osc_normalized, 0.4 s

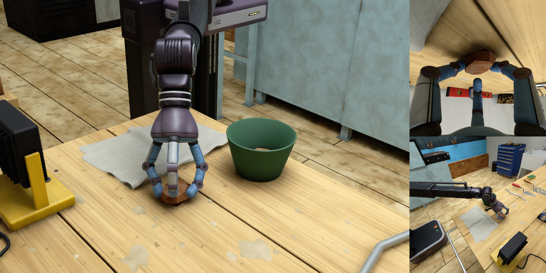R 796 -783 880, 41 -36 -84, 89 36 28, 39, tips 0 -33 146, 25 18 146, -17 9 143. Camera 1331 -1199 1369, -64 59 -49, 67 74 1

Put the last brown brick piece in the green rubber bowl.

[-0.113, 0.262, -0.005, 0.000, 0.000, 0.000, 0.65, 0.000, 0.000, 0.000, 0.000, 0.000, 0.000, 0.000, 0.000, 0.000]
